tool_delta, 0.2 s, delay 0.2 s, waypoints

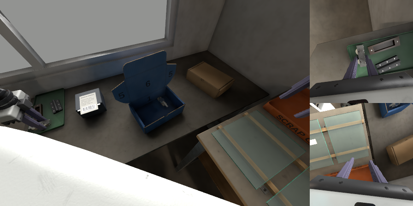R 435 292 215, -8 99 7, -6 -7 100, 59. L -534 500 254, 0 100 0, -35 0 94, 30. Base. Head 17 53. Camera 1267, 0 80 60, 100 0 0

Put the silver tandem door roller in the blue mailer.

R500499500 L500500460500500501470 B500500500
